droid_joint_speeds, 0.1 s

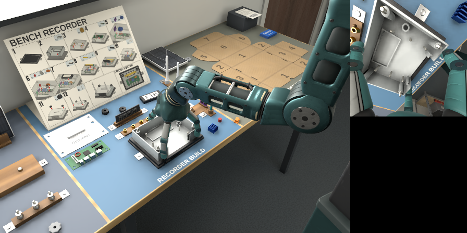R joints -34 -5 95 -15 -53 -157, 372 171 839, 1 0 -100, -96 -28 0, 148, tips 0 -101 144, 66 38 153, -66 38 153. Torso joints 812. Base. Camera -225 462 1486, 68 -34 -65, -44 -90 1

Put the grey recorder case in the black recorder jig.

[0.00, 0.00, 0.00, 0.00, 0.00, 0.00, 0.00, 0.000, -0.117, -0.072, 0.066, 0.041, -0.007, -0.062, 0.037, -0.006, 0.000, 0.000, 0.000, 0.00]
